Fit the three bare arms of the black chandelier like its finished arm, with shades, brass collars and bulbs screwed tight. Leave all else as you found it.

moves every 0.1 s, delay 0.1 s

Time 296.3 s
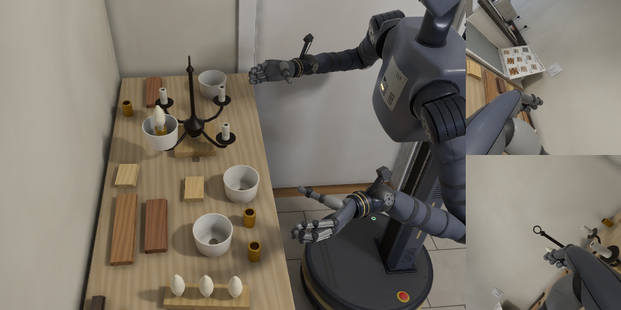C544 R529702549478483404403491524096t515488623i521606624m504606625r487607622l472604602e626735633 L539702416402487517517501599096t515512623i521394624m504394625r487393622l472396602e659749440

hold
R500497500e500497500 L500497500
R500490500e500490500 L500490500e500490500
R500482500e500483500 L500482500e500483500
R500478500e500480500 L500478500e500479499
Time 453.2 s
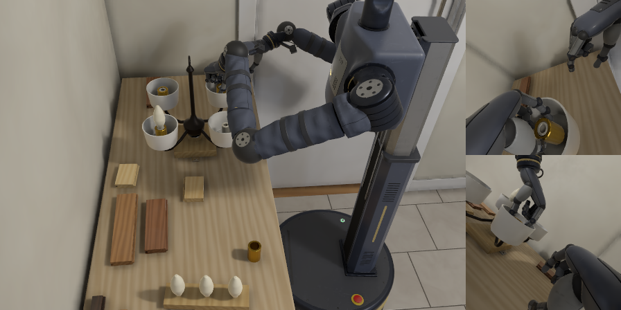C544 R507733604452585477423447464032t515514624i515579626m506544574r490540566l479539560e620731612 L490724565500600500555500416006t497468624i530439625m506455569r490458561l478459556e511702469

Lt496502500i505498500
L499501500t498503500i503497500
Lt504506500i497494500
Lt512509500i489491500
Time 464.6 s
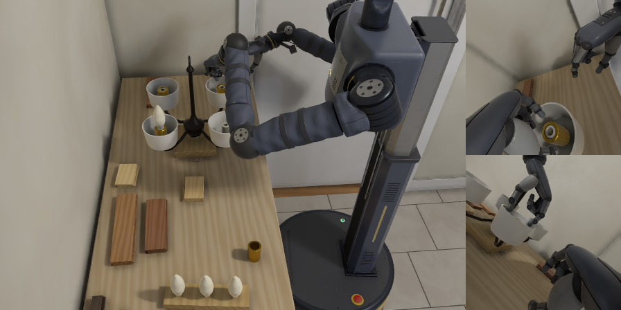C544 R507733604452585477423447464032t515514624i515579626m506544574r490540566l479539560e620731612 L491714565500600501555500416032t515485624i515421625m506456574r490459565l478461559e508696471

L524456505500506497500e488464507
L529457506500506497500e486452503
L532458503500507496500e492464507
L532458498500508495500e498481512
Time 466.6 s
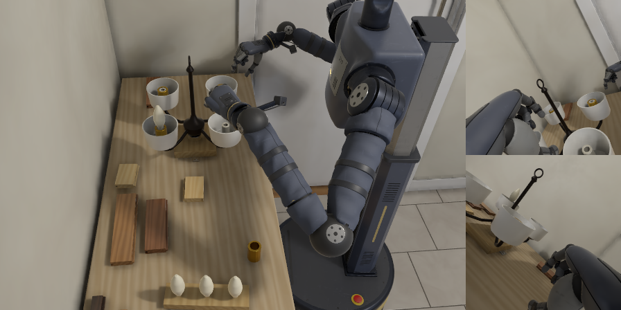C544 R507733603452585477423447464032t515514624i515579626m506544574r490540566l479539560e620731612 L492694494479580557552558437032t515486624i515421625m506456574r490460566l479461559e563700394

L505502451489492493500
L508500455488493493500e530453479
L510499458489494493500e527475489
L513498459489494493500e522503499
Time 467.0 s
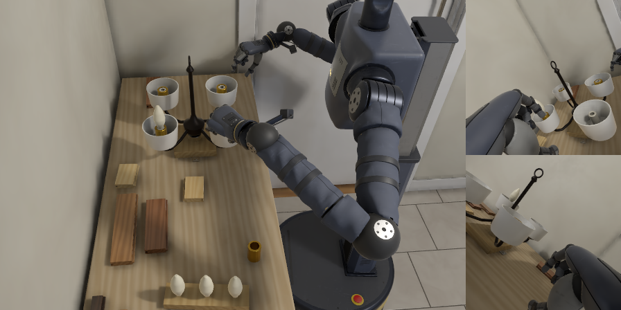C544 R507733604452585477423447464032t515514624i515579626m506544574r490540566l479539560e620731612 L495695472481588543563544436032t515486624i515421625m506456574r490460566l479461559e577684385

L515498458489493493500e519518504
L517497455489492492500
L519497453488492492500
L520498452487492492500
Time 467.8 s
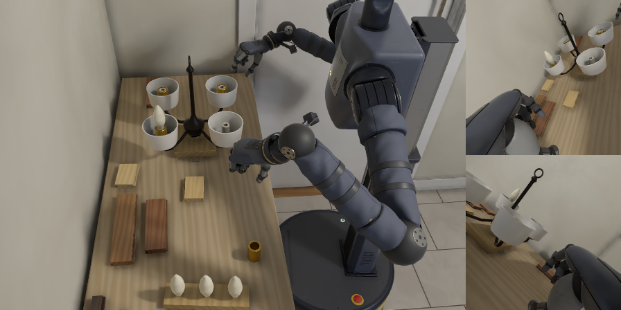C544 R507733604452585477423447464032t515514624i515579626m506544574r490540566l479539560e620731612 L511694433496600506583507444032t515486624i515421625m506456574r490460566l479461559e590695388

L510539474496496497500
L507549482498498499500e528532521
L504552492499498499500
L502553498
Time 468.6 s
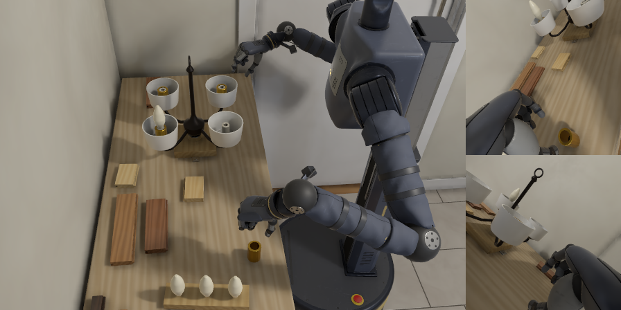C544 R507733604452585477423447464032t515514624i515579626m506544574r490540566l479539560e620731612 L515734424501600500586500450032t515486624i515421625m506456574r490460566l479461559e608715404

L500521500500499501500
L500512500
hold
hold
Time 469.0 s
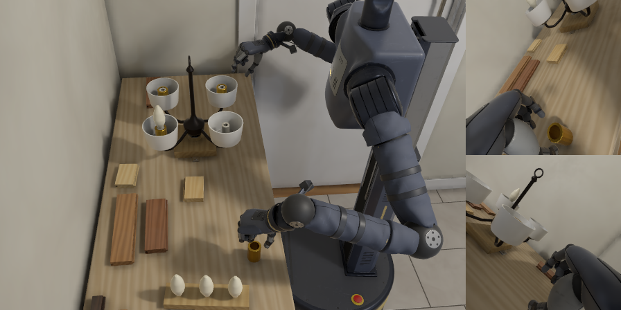C544 R507733604452585477423447464032t515514624i515579626m506544574r490540566l479539560e620731612 L515742423500600500587500451032t515486624i515421625m506456574r490460566l479461559e610717407

L500506500t500498500i500502500
L500513500t500497500i500503500
L499517501t501491499i501509499m500500498r500500498l500500499
L499518501t500497500i500503500m500500501r499500500l501500500
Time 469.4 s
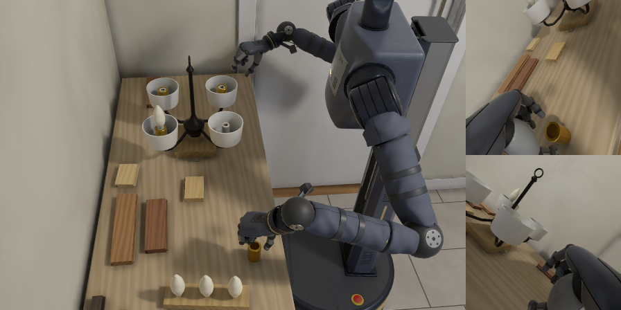C544 R507733604452585477423447464032t515514624i515579626m506544574r490540566l479539560e620731612 L515746424500600500587500451029t515484624i515423625m506456574r490460566l479461559e611718408

L500516500t500501500i500499500r500500501l500500501
L500512500l500500501
L500506500t500502500
hold
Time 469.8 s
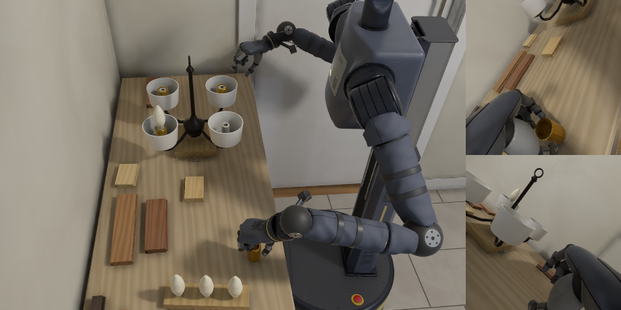C544 R507733604452585477423447464032t515514624i515579626m506544574r490540566l479539560e620731612 L515752424500600500587500451027t515483624i515424625m506456575r490460566l479461560e612720410

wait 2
Lt500495500i500505500
hold
Lt500495500
Lt500496500i500505500
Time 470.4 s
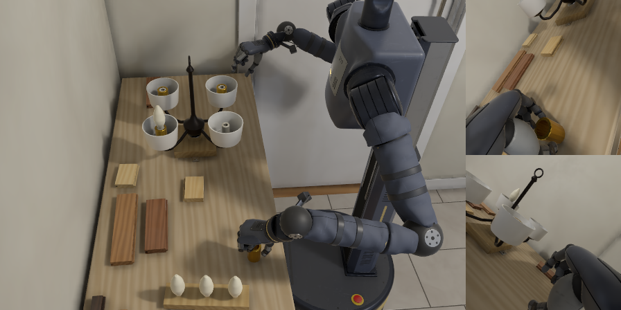C544 R507733604452585477423447464032t515514624i515579626m506544574r490540566l479539560e620731612 L515752424500600500587500451022t515479624i515428625m506456575r490460566l479461560e612720410

Lt500496500
Li500502500
Li500504499m500500499r500500499l500500499
Lt500490498i501510498m500500497r500500497l500500498
Lt501484496i502517496l501500497
Lt501483496i502516496m500500497r500500497
Lt501482495i502517495m500500497r500500497l501499497
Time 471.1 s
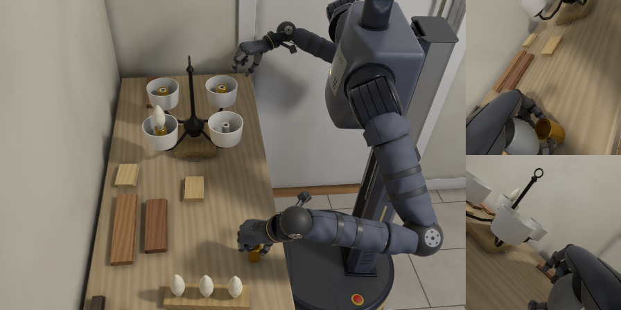C544 R507733604452585477423447464032t515514624i515579626m506544574r490540566l479539560e620731612 L515752424500600500587500451017t515476624i515431625m507456572r490460563l479461557e612720410

Li502517495m500500497r500500497
L500495500m500500497r500500497l500500498
L500487500m500500497r500500497l500500498
L499477501
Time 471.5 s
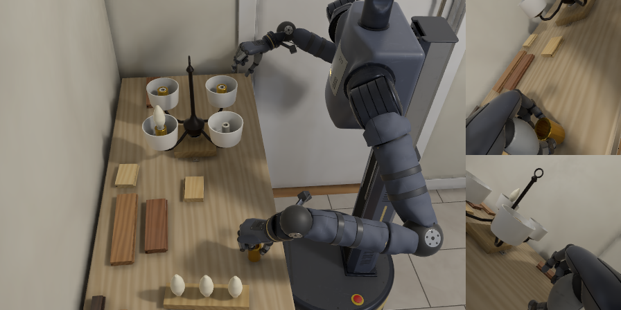C544 R507733604452585477423447464032t515514624i515579626m506544574r490540566l479539560e620731612 L515750424500600500587500451017t515475624i515431625m507456568r490460560l479460554e611719409

L499468502m500500497r500499497l500499498
L495462510500502499500
L489460522500505499500m500500497l500499498
L484461530500508500500
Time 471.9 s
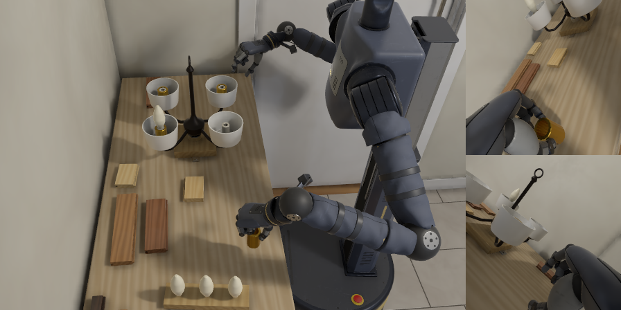C544 R507733604452585477423447464032t515514624i515579626m506544574r490540566l479539560e620731612 L512734429500600500585500448016t515475624i515431625m507456565r490459557l478459552e604714402

L483462534500509500500m500499498r499499499l500499499
L483463536500509500500
L483464537501509500500
L485469536501508500500r500498499
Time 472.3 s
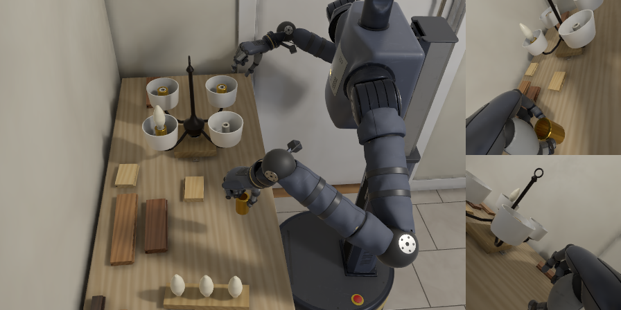C544 R507733604452585477423447464032t515514624i515579626m506544574r490540566l479539560e620731612 L505717444500600499577499436017t515475624i515431625m507455563r490458556l478458551e584702391

L488477533501506500500e463467488
L490482531501505501500e467476494
L492484534501504501500e463493504
L492486543501503500500
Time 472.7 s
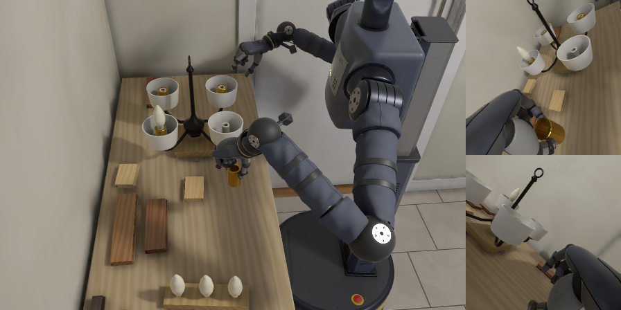C544 R507733604452585477423447464032t515514624i515579626m506544574r490540566l479539560e620731612 L500709458500600499572499430017t515475624i515431625m507455563r490457556l478458551e567692389

L492489551501502500500
L493492555501502501500
L495494555501502501500
L496495554
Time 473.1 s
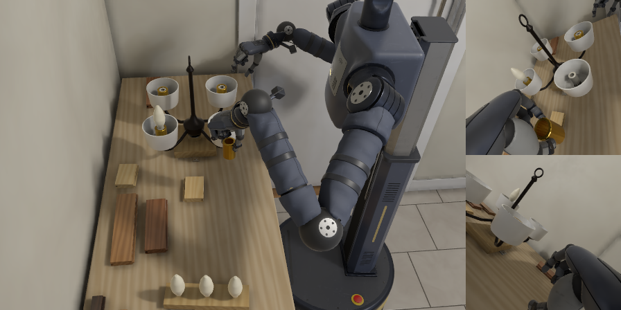C544 R506733604452585477423447464032t515514624i515579626m506544574r490540566l479539560e620731612 L497705482500600500570500428017t515475624i515431625m507455563r490457556l478458551e542700404

L496496554500502500500
L496497554500502500500
L496498550500502501500
L497500543501502501500
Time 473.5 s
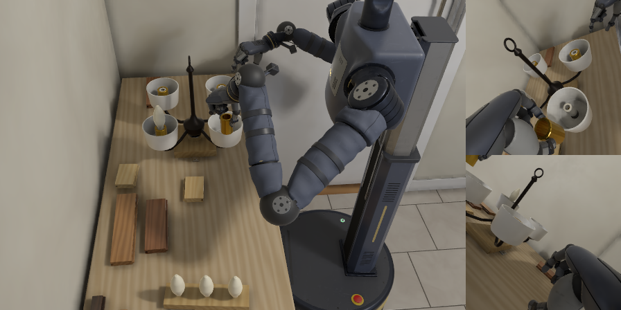C544 R506733604452585477423447464032t515514624i515579626m506544574r490540566l479539560e620731612 L495704505500600499568499426017t515475624i515431625m507455563r490457556l478458551e524703423

L499503533501503500500
L499507521
L499507511500502501500
L500504504
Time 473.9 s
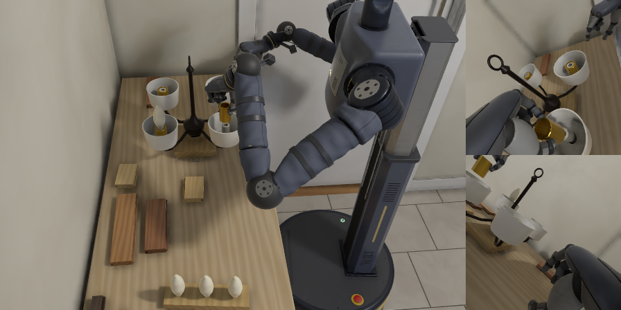C544 R507733604452585477423447464032t515514624i515579626m506544574r490540566l479539560e620731612 L494706515500600499565500424017t515475624i515431625m507455563r490457556l478458551e520704432

L500501500501500500500
hold
hold
L500500500
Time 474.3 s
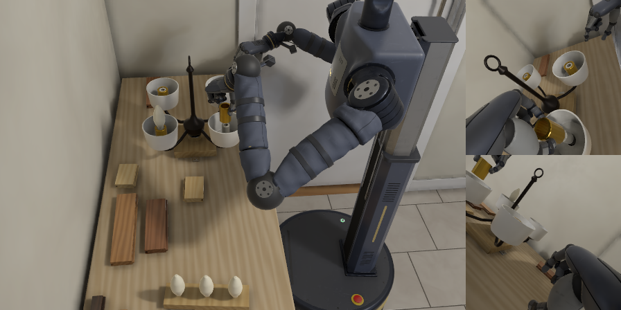C544 R507733604452585477423447464032t515514624i515579626m506544574r490540566l479539560e620731612 L494707515500600500565500424017t515475624i515431625m507455563r490457556l478458551e520704432

L500503500
L500505500
L501505500
L501505500
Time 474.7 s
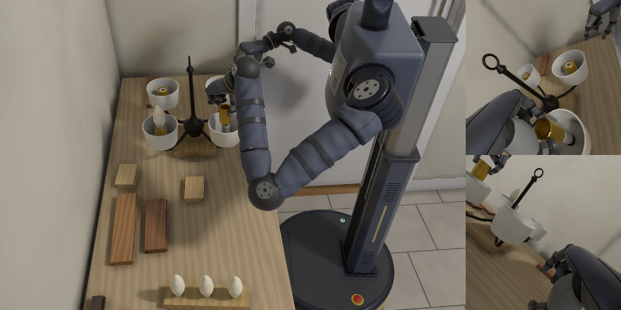C544 R507733604452585477423447464032t515514624i515579626m506544574r490540566l479539560e620731612 L494708516500600500565500424017t515475624i515431625m507455563r490457556l478458551e521705431

L500505500
L500505501
L500505501
L500505500
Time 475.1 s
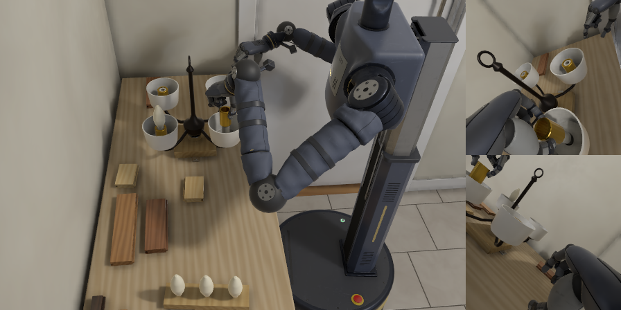C544 R507733604452585477423447464032t515514624i515579626m506544574r490540566l479539560e620731612 L494711516500600500565500424017t515475624i515431625m507455563r490457556l478458551e522706431

L500505499
L500506499
L500506500
L500505500
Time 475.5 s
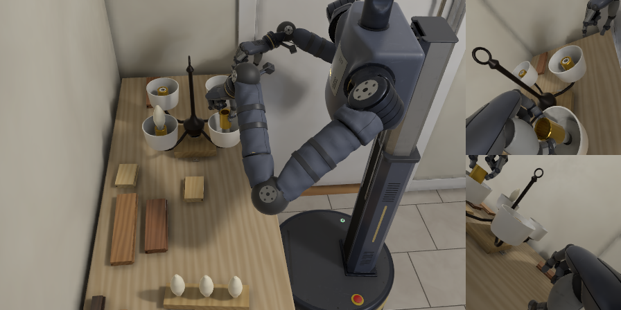C544 R507733604452585477423447464032t515514624i515579626m506544574r490540566l479539560e620731612 L494713516500600500565500424017t515475624i515431625m507455563r490457556l478458551e523708430

L500504500
L500505500
L501506500
L501506500
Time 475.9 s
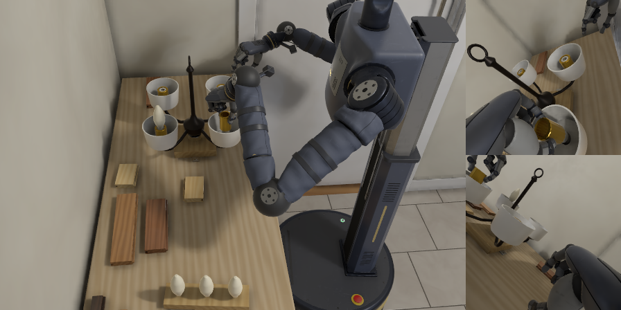C544 R507733604452585477423447464032t515514624i515579626m506544574r490540566l479539560e620731612 L494716516500600500565500424017t515475624i515431625m507455563r490457556l478458551e525709430

L500505500
L500505500
L500505500
L500505500
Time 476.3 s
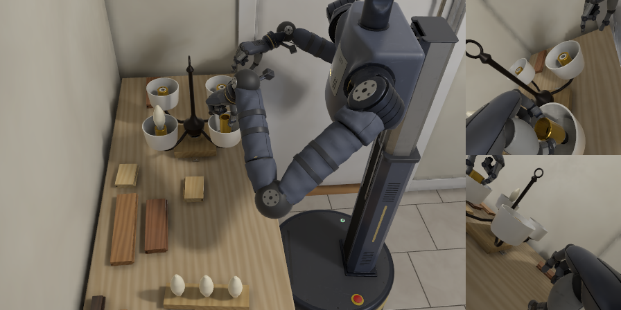C544 R507733604452585477423447464032t515514624i515579626m506544574r490540566l479539560e620731612 L494718516500600500565500424017t515475624i515431625m507455563r490457556l478458551e526710429

L500505500
L500505500
L500505500
L500505500
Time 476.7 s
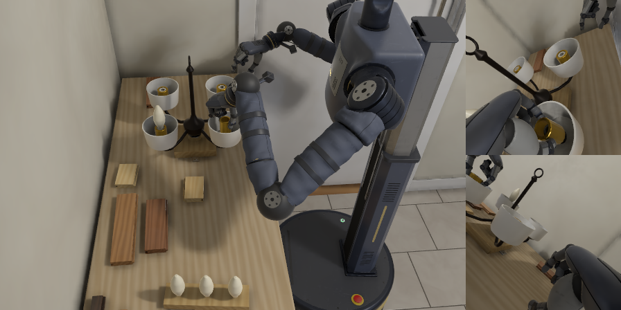C544 R507733604452585477423447464032t515514624i515579626m506544574r490540566l479539560e620731612 L494721516500600500565500424017t515475624i515431625m507455563r490457556l478458551e527711429

L500505500
L500505500
L500505500
L500505500
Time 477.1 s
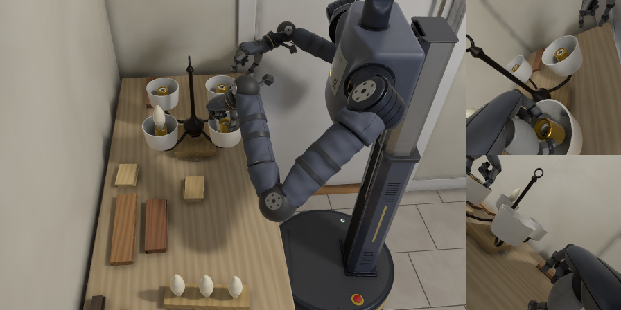C544 R507733604452585477423447464032t515514624i515579626m506544574r490540566l479539560e620731612 L494723516500600500565500424017t515475624i515431625m507455563r490457556l478458551e528712429

L500506499
L500505499
L500500500
hold
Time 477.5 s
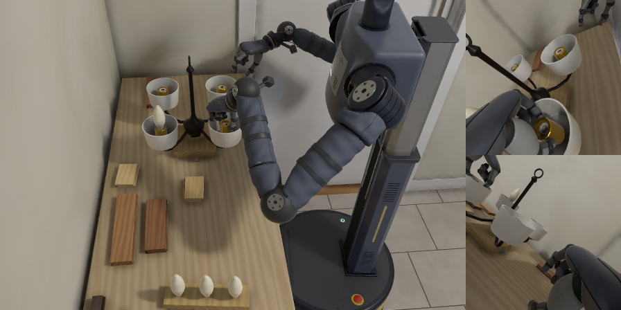C544 R507733604452585477423447464032t515514624i515579626m506544574r490540566l479539560e620731612 L494723516500600500565500424017t515475624i515431625m507455563r490457556l478458551e528712428

hold
hold
hold
hold
Lt501484496i502516496m500500501
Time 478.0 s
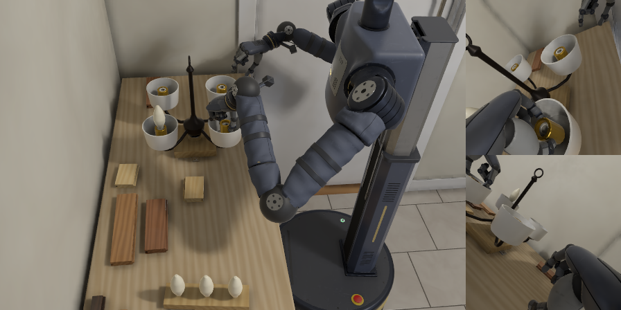C544 R507733604452585477423447464032t515514624i515579626m506544574r490540566l479539560e620731612 L494723516500600500565500424017t515475624i515432625m507455563r490457556l478458551e528712428

Lt500498499i500501499m500500502r500501501l500500501
Lt500505500i500495500r500501502l500501502
Lm500500503r500501503
Ll501501502
Lm500500502r500500502l501500502
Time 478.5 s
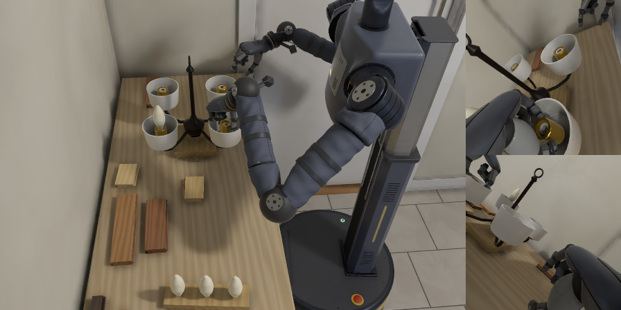C544 R507733604452585477423447464032t515514624i515579626m506544574r490540566l479539560e620731612 L494724516500600500565500424024t515480624i515427625m507455566r490458558l478459553e528712428

Lm500500502
Lt500496500i500504500r500500501
Lt501487498i501512498r500500501l500500501
Lt501480496i502520496
Lt497480495i503521495m500500501
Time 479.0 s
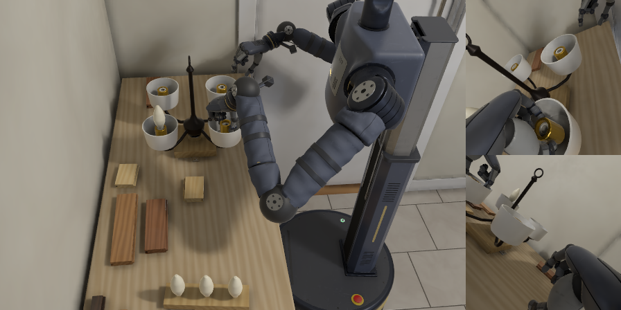C544 R507733604452585477423447464032t515514624i515579626m506544574r490540566l479539560e620731612 L494723516500600500565500424018t515476624i515431625m507455568r490458560l478459555e528712428

Lr500500501
Lt497480495i504520494
Lt498479495i505520494
Lt498478495i505520493l500500501
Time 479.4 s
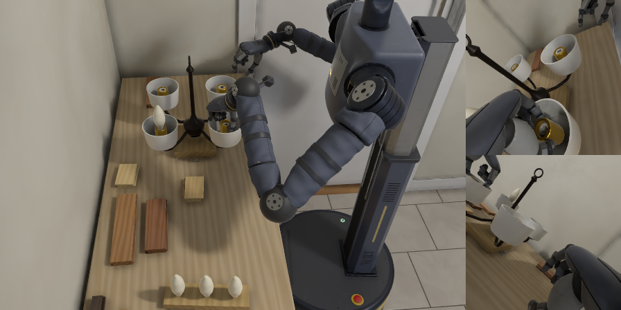C544 R507733604452585477423447464032t515514624i515579626m506544574r490540566l479539560e620731612 L494723516500600500565500424017t511475624i516432625m507455569r490458561l478459555e528712428

Lt499477495i504521493
Lt500476495i502521493
Lt502476496i500521494m500500501
Lt505476497i498521494l501500500
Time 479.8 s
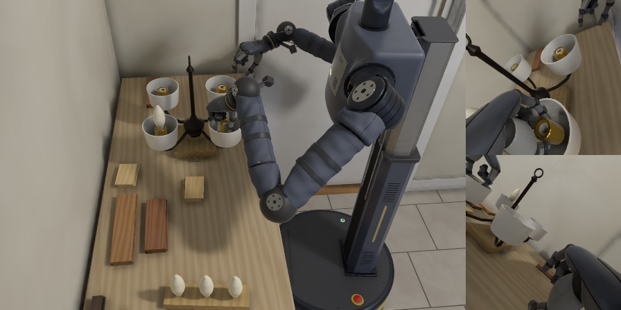C544 R507733604452585477423447464032t515514624i515579626m506544574r490540566l479539560e620731612 L494723516500600500565500424012t502472624i526435625m507455569r490458561l478459556e528712428

Lt497496500i504504500
L499500500t496499500i504501500
Lt496501500i504498500
Lt498503500i501497500
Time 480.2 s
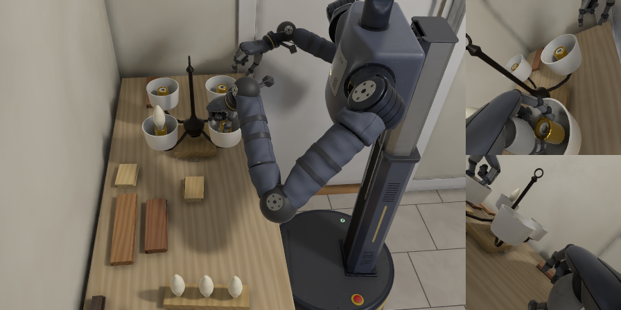C544 R507733604452585477423447464032t515514624i515579626m506544574r490540566l479539560e620731612 L494723516500600500565500424008t496470624i533438625m507455570r490458561l479459556e528712428

Lt505507500i495493500
Lt513509500i487491500
Lt517508500i483492500
Lt514503499i487498499
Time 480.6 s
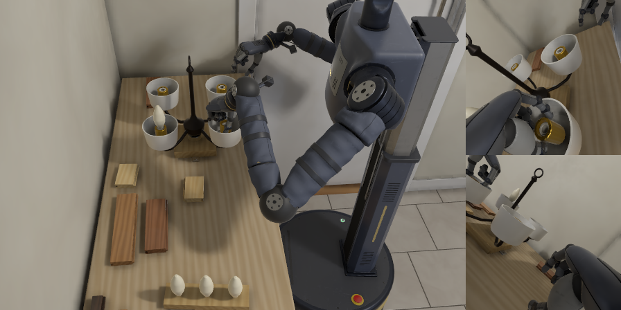C544 R507733604452585477423447464032t515514624i515579626m506544574r490540566l479539560e620731612 L494723516500600500565500424019t504477624i525429626m507455570r490458561l479459556e528712428

Lt508493498i494508498
Lt504483497i500517497
Lt502479495i502520495
Lt498480496i503520495
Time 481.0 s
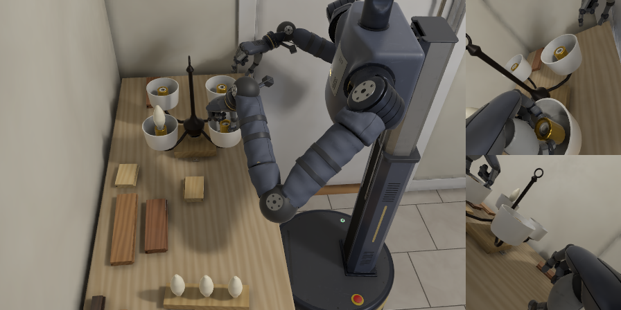C544 R507733604452585477423447464032t515514624i515579626m506544574r490540566l479539560e620731612 L494723516500600500565500424018t514476624i515431625m507455570r490458561l479459556e528712428

Lt497480495
Lt497479495i504520494
Lt499478495i504520494
Lt500477495i504521493
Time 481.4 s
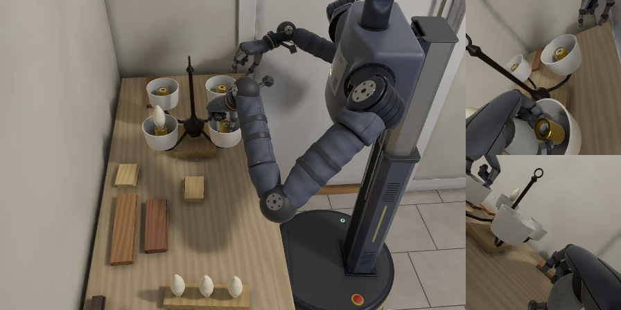C544 R507733604452585477423447464032t515514624i515579626m506544574r490540566l479539560e620731612 L494723516500600500565500424016t509475624i518432625m507455570r490458561l479459556e528712428

Lt501476495
Lt502476496i500521494
Li498521494
Lt506477497i497521494
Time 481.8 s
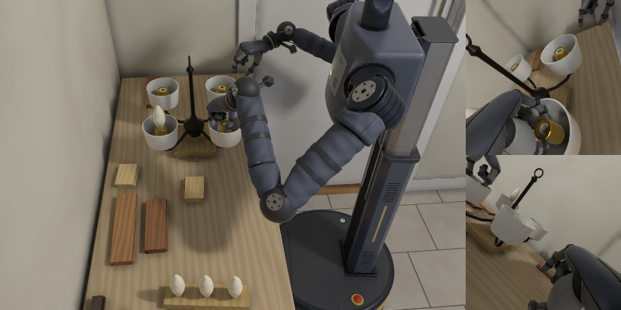C544 R507733604452585477423447464032t515514624i515579626m506544574r490540566l479539560e620731612 L494723516500600500565500424010t501470624i527436625m507455570r490458561l479459556e528712428

Lt497498500i504502500
Lt496501500i505499500
Lt497503500i503497500
Lt502506500i498494499
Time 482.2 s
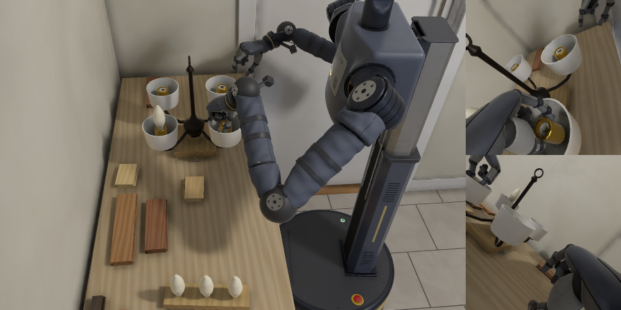C544 R507733604452585477423447464032t515514624i515579626m506544574r490540566l479539560e620731612 L494723516500600500565500424008t496469624i533437626m507455570r490458561l479459556e528712428

Lt510509500i490492500
Lt516509500i484492500
Lt516506500i485495500
Lt510497499i491503499
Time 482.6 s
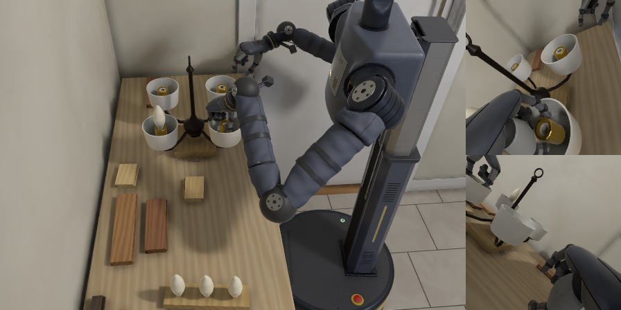C544 R507733604452585477423447464032t515514624i515579626m506544574r490540566l479539560e620731612 L494723516500600500565500424021t508478624i521428625m507455570r490458561l479459556e528712428

Lt505487497i498513497
Lt503479496i502520496
Lt498479495i503520495
Li503520495
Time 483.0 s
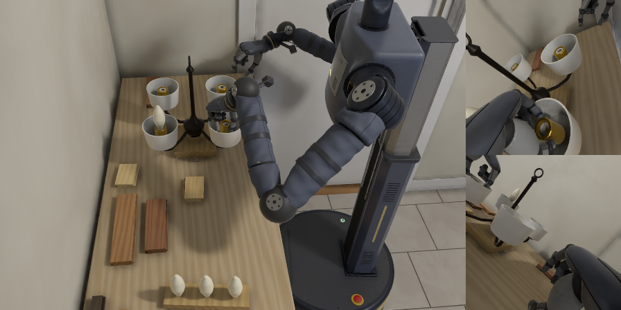C544 R507733604452585477423447464032t515514624i515579626m506544574r490540566l479539560e620731612 L494723516500600500565500424018t514476624i515431625m507455570r490458561l479459556e528712428

Lt498479495i504520494
Lt499479495i504521494
Lt499477495i504521493
Lt500476495i502521493
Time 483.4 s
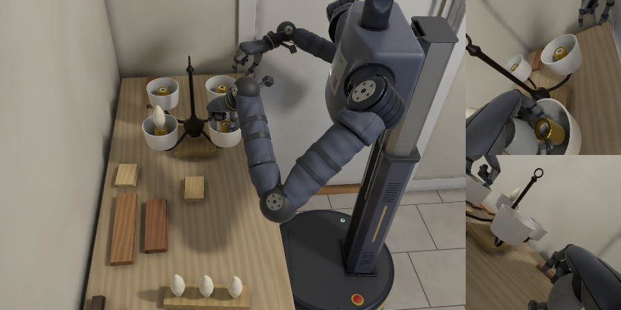C544 R507733604452585477423447464032t515514624i515579626m506544574r490540566l479539560e620731612 L494723516500600500565500424016t508475624i520432625m507455570r490458561l479459556e528712428

Li501521493
Lt504476496i499521493
Lt506477497i497521494
Lt498497500i504503500
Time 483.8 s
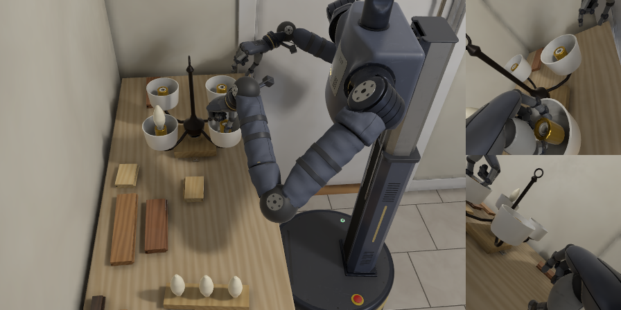C544 R507733604452585477423447464032t515514624i515579626m506544574r490540566l479539560e620731612 L494723516500600500565500424009t499470624i528437625m507455570r490458561l479459556e528712428

Lt497500500i505500500
Lt496502500i505498500
Lt499504500i500496500
Lt506507500i493493500
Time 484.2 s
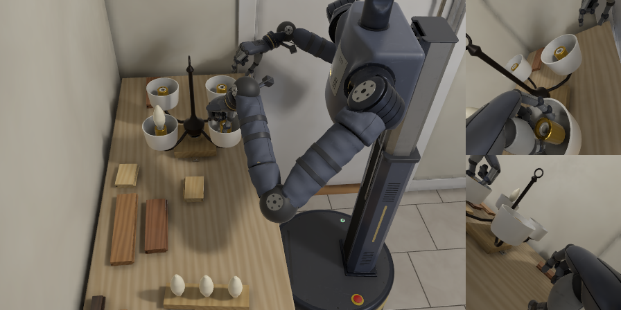C544 R507733604452585477423447464032t515514624i515579626m506544574r490540566l479539560e620731612 L494723516500600500565500424009t495470624i534437625m507455570r490458561l479459556e528712428

Lt515509500i486492500
Lt518508500i484493500
Lt513502500i489499500
Lt507491498i495509498
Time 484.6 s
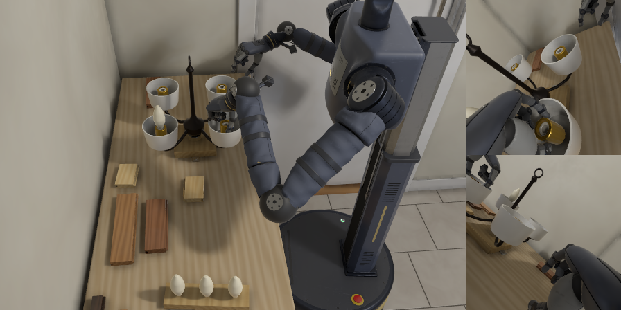C544 R507733604452585477423447464032t515514624i515579626m506544574r490540566l479539560e620731612 L494723516500600500565500424023t511479624i518427625m507455570r490458561l479459556e528712428

Lt503481496i500518496
Lt502479495i502520495
Lt498480495i503520494
L500500500t497480495
